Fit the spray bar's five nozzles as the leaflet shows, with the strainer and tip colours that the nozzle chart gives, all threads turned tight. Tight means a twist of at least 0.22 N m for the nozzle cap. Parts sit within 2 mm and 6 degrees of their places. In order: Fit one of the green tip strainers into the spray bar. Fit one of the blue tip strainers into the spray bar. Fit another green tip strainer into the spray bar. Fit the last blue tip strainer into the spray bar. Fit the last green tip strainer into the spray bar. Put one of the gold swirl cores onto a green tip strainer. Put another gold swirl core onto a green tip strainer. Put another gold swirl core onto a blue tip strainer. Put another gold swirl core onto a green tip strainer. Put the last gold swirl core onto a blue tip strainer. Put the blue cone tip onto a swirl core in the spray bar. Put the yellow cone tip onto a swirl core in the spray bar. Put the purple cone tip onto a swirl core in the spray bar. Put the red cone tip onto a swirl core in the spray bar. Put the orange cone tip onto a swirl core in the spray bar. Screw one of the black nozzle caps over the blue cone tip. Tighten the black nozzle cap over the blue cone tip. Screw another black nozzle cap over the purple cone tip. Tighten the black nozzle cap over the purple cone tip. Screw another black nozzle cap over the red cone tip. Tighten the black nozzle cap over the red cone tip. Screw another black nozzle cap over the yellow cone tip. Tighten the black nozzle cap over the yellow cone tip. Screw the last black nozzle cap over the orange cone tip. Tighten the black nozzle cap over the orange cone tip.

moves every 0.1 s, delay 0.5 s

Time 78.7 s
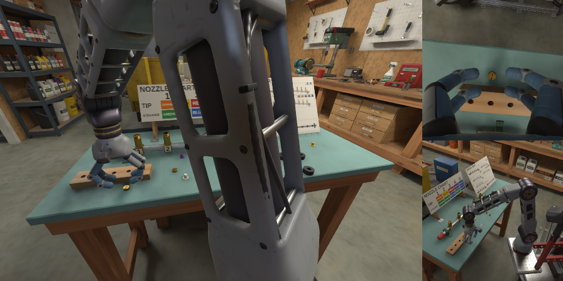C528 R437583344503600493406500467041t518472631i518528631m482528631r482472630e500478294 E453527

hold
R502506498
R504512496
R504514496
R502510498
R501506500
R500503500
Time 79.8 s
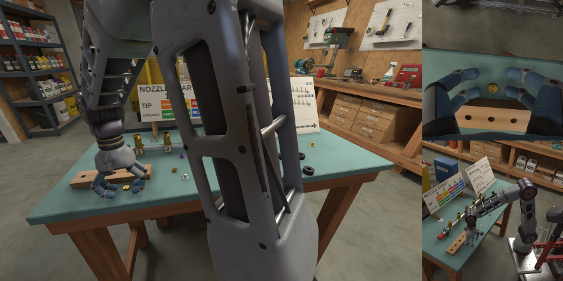C528 R438590342503600492406500467041t518472631i518528631m482528631r482472630e499478295 E453527

Rt500509500i500493500m500493500r500507500
Rt500511500i500490500m500490500r500510500
Rt500509500i500489500m500489500r500512500
Rt500507500i500489500m500489500r500511500
Rt500505500i500495500m500495500r500505500
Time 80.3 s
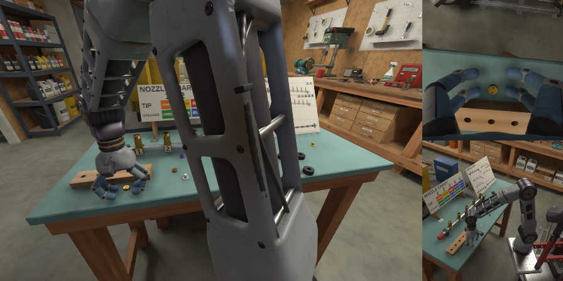C528 R438590342503600492406500467039t518473631i518528631m482528631r482472630e499478295 E453527

Rt500504500i500495500m500495500r500505500
Rt500495499i500498498m500497498r500503498
Rt500495498i500496497m500495497r500505497
hold
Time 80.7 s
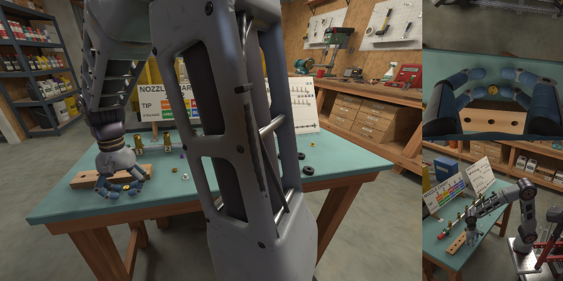C528 R438590342503600492406500467016t518484631i518516631m482516631r482484631e499478295 E453527

Rt500499499m500495497
R500500500499500499500t500501499m500494497r500506497
Ri500498499
Rt500502499m500493496r500507496
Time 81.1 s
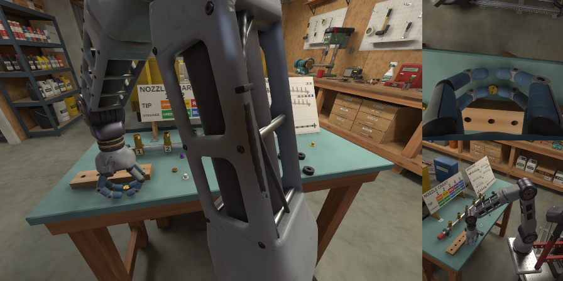C528 R438590342503600492406500467012t518483630i518512629m482515631r482485631e499478295 E453527

Ri500498499m500492496r500508496
hold
hold
hold
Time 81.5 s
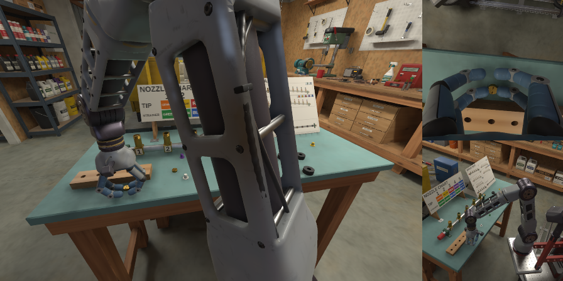C528 R438590342503600492406500467011t518483629i518510628m482514630r482485630e499478295 E453527

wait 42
R500494501
R500486503
R503475509501500501500
R506468518
R512466531502500501500
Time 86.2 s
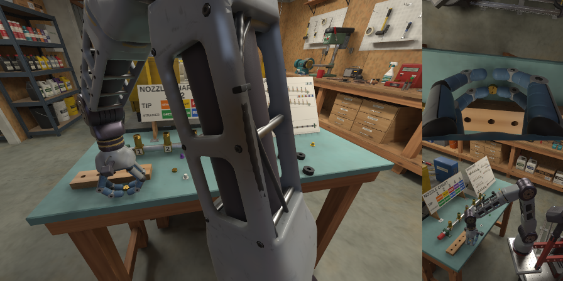C528 R438590342503600492406500467008t518484628i518508627m482514630r482485630e499478295 E453527

R515471542503500500500
R518472547503500501500
R518473548503500501500
R519474549503500501500
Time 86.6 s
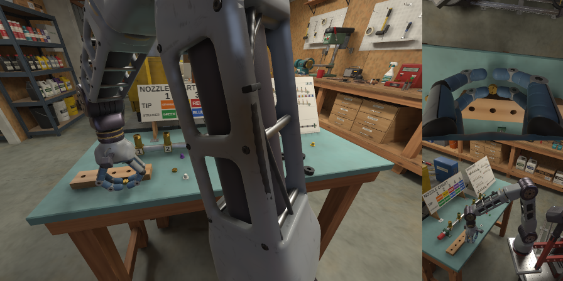C528 R439581345502600492406500467008t518484628i518508627m482514630r482485630e502477293 E453527

R519477549504500501500
R520483551504500501500
R520490550504500500500
R517499546503500500500
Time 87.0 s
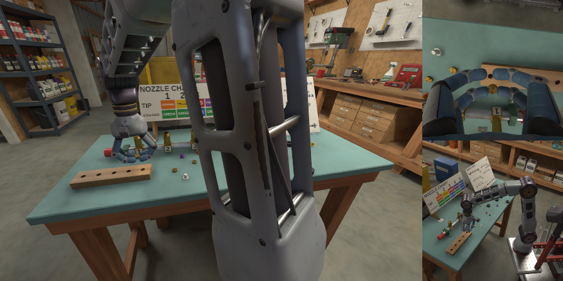C528 R446569363501600496406499467008t518484628i518508627m482514630r482485630e504477297 E453527

R514503536503500501500
R509505525
R506503515
R502502507
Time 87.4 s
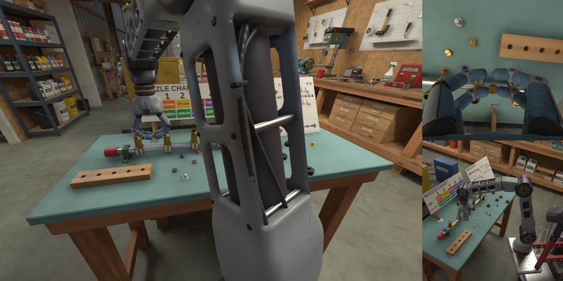C528 R454562384500600500406500467008t518484628i518508627m482514630r482485630e504479305 E453527

R501501503
hold
hold
hold
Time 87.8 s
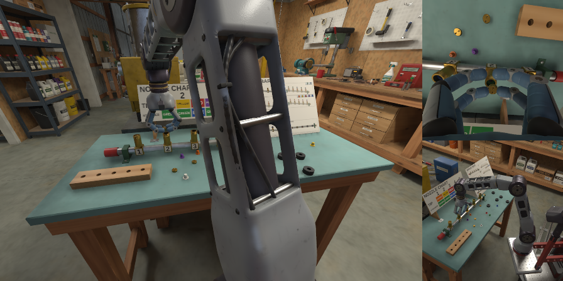C528 R458564395499600502406500467008t518484628i518508627m482514630r482485630e503482311 E453527

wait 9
R501504498
R501508496501500499500
R501509496
R500506498
R500504499
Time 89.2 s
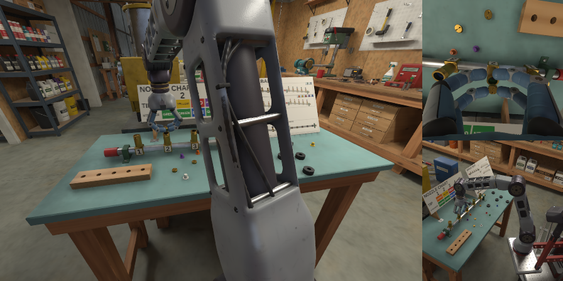C528 R458564396499600503406500467008t518484628i518508627m482514630r482485630e503482312 E453527

R500502499
R501501499
R501500499499500500500
R500500500497500499500
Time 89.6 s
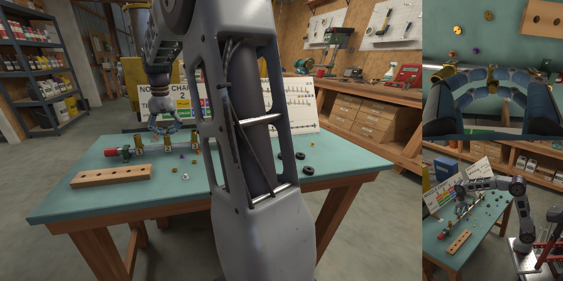C528 R459567394500600504406501467008t518484628i518508627m482514630r482485630e503482311 E453527

R500501501494500498500
R499501501492500497500
R500501501492500497500
R499501501495500498500
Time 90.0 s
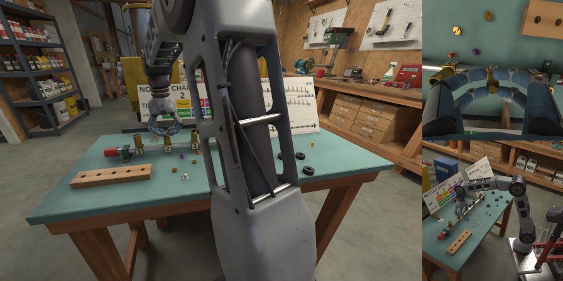C528 R459567394500600503406501467008t518484628i518508627m482514630r482485630e503482311 E453527

R500500501
hold
hold
hold
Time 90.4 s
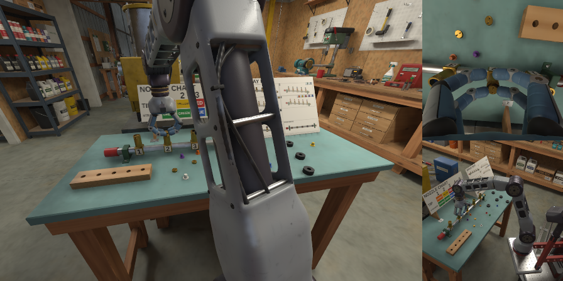C528 R459568394503600494406501466008t518484628i518508627m482514630r482485630e501484316 E453527

hold
Rm500493496r500507496
Rt500498501i500504502m500497498r500503498
Rt500495502i500511503m500504499r500496499
Rt500493502i500515503m500508500r500492500
Ri500512502m500509501r500491501
Rt500497501r500494501
hold
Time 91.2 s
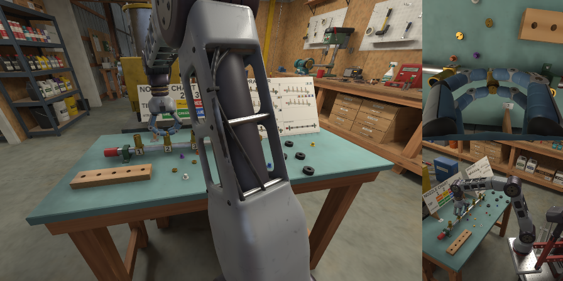C528 R459568394504600492406501467008t518484628i518508627m482515630r482485630e500485317 E453527

Rm500501500
hold
hold
hold
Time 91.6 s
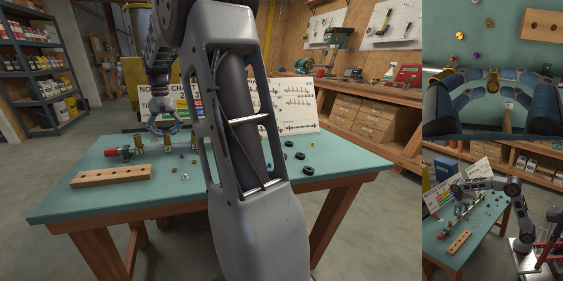C528 R459568394504600492406501467029t518477630i518522630m482522631r482478630e500485317 E453527

hold
R503504493501500501500t500498500i500502500m500502500r500498500
R506508485503500501500t500494500i500506500m500505500r500494500
R511514473505500502500t500495500m500505500
R514519467507500503500r500496500
R516523464507500503500
R515526466507500503500
R512524472506500502500
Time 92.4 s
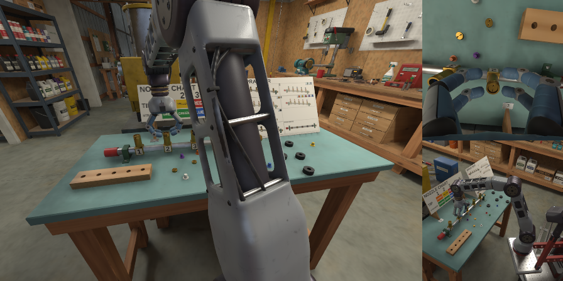C528 R460569392503600493406501467032t518476631i518524630m482524631r482476630e502483314 E453528

R509520479504501501500
R505514487502501501500
R503509493501500501500
R502504497
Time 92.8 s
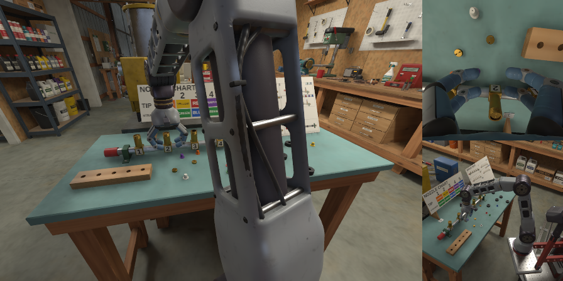C528 R464575382500600501406500467041t518472631i518529630m482528631r482472631e507479303 E453527

R501502499
hold
hold
hold
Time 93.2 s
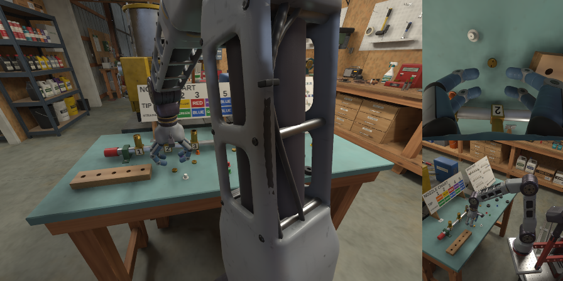C528 R468584373497600508405500467041t518472631i518529630m482528631r482472631e511476295 E453527

R499505500t500506500i500497500m500496500r500503500
R499510500t500510500i500493500m500493500r500507500
R499513500t500512500i500490500m500490500r500510500
R499512501501500500500t500509500i500488500m500489500r500512500
R500509501t500506500i500488500m500489500r500512500
R500504501t500504500i500495500m500495500r500505500
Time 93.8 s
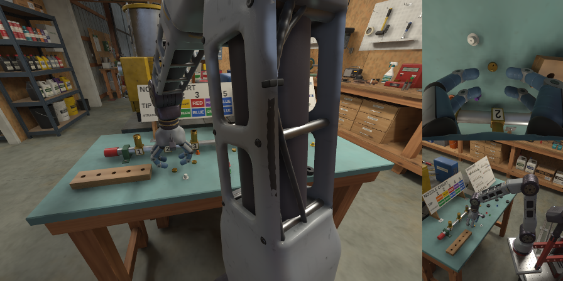C528 R468585372497600508406500467041t518472631i518529630m482528631r482472631e511476295 E453527

R500501500t500503500i500495500m500495500r500505500
Rt500495499i500497499m500498499r500501499
Rt500497498i500494497m500496497r500504497
hold
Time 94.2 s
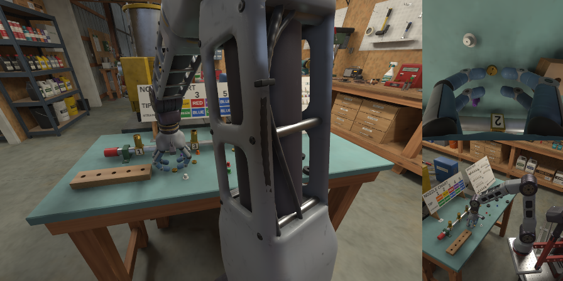C528 R468589372497600508406500467020t518484631i518520631m482519631r482480631e510477297 E453527

Rt500503499i500493498m500494498r500506498
Rt500504499
Rt500505499i500494498m500495499r500504499
Rt500506498i500492497m500496499r500504499
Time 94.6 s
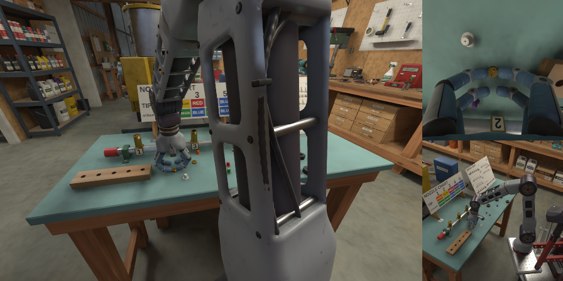C528 R468590373497600509406500467014t518484630i518514631m482512631r482488630e510477298 E453527

Rt500507497i500491496m500495498r500505498
R500498500i500490495
R500492499
R502483504i500491495m500497498
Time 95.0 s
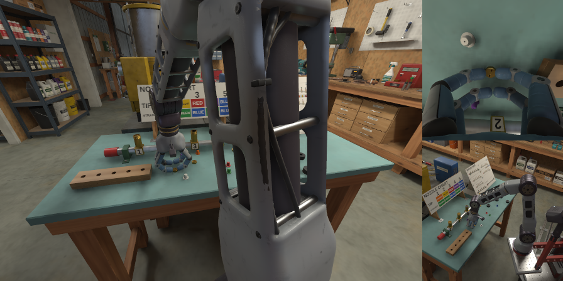C528 R468590372497600509406500467013t518483630i518512630m482507628r482493628e510477298 E453527

R506474513501500500500t500506497i500492496m500498499r500502499
R510469524502500500500t500505498i500493497r500501500
R512465532503500501500m500499500
R513464537503500501500t500504498i500494497r500501500
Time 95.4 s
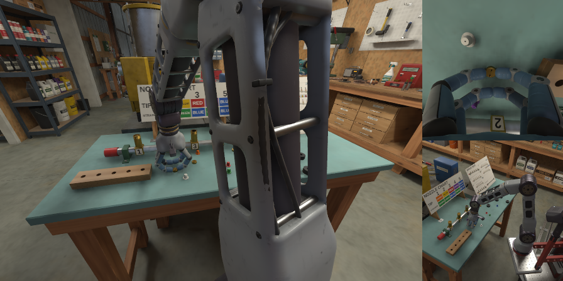C528 R468589372497600509406500467013t518483631i518512631m482506628r482494628e510477297 E453527

R514464539504500501500m500500501r500501500
R515468540504500501500t500503498i500495497r500500501
R516474542504500501500i500496498m500501501r500499501
R515483541504500501500t500502499m500501500
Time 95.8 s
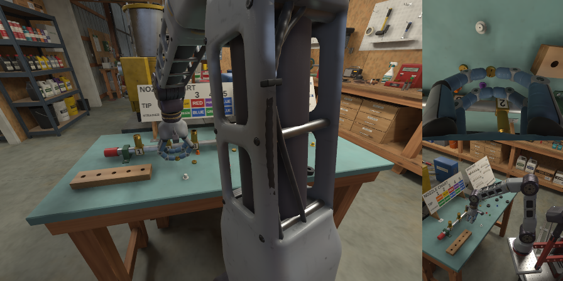C528 R471579379497599511406501467013t518483631i518512631m482506628r482493628e512476296 E453527

R514491537504500501500r500499500
R510498528503500501500i500497498m500501500
R507501518
R504501509i500496498
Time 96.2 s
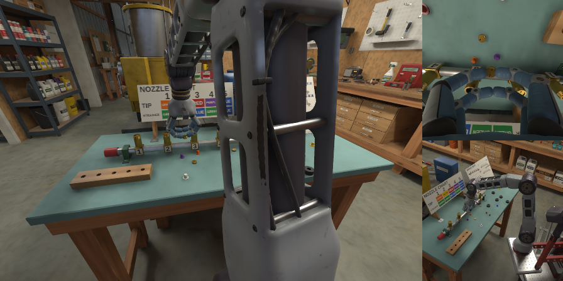C528 R476565395495599515406500467013t518483631i518512631m482507630r482493630e513477299 E453527

R502501504501500500500t500503499i500495498m500499500r500501500
R500501502t500503498m500499499r500501499
hold
hold
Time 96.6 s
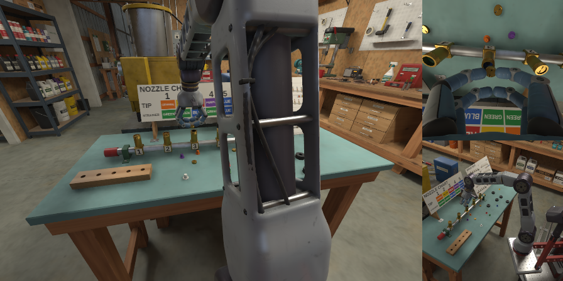C528 R482562409493598519406500467013t518483631i518512631m482508630r482492630e512479308 E453527

hold
R500505497500500498500
R500509495499500497500
R500510495
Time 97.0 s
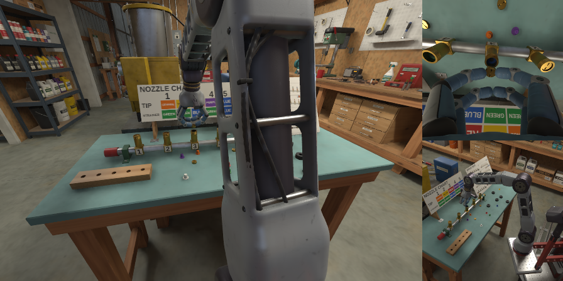C528 R482562410493598520406500467013t518483631i518512631m482508630r482492629e513479309 E453527

R500507498
hold
R500502500
R501501499
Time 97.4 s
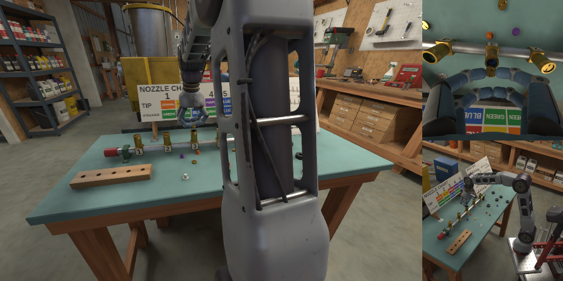C528 R482564409495598519406502467013t518483631i518512631m482508629r482493629e512480309 E453527

R501501498499500500500
R501501499496500499500
R500502501494500498500
R499503502492500497500
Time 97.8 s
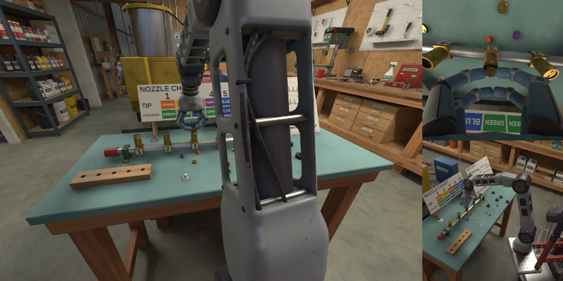C528 R482566408496598519406503467013t518483631i518512631m482508629r482493629e512480309 E453527

R499503502492500497500
hold
hold
hold
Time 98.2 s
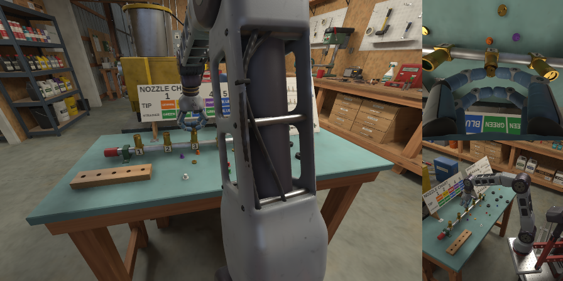C528 R482567408497599515406502467013t518483631i518512631m482508629r482493629e511480311 E453527

Rt500503499i500494497m500499500r500501500
hold
Rt500502499i500497498
Rt500500499i500501500m500500499r500500499
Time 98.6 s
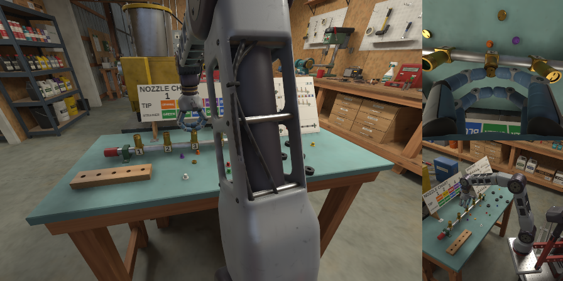C528 R482568408500600508406503467013t518483631i518512631m482508629r482493629e510482315 E453527

Rm500501500r500499500
Rt500499500i500501500m500502500r500498500
Rt500498500i500503500m500504500r500496500
Rt500496500i500506499m500509501r500491501
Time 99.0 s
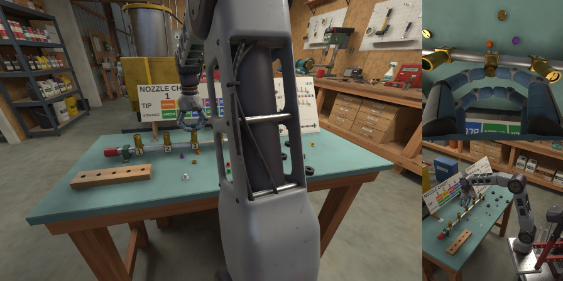C528 R482568408500600508406503467013t518483631i518512631m482507629r482493629e510482315 E453527

Rt500493500i500509499m500512501r500488501
Ri500508499m500512501r500488501
Rt500497500i500506500r500492501
Rt500501500
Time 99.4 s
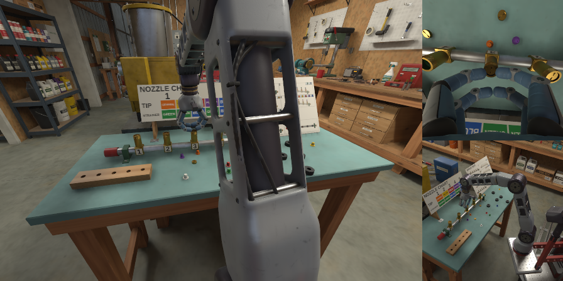C528 R482568408500600508406503467015t518482631i518513631m482509629r482491629e510482315 E453527

Rt500501500
hold
hold
hold
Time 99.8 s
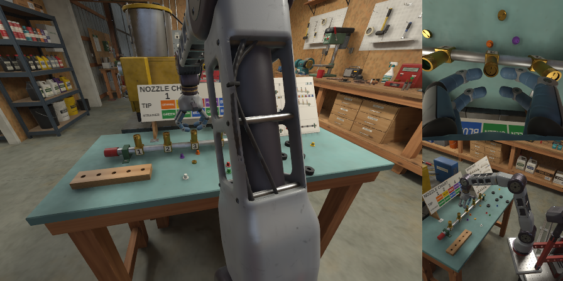C528 R482568408500600508406503467029t518476631i518521630m482520630r482480630e510482315 E453527

R501497493500505500500t500501500i500499500
R503494485500510500500m500499500
R504492479500515500500
R505495478500517501500
R504498478500518501500
R504502479500518501500
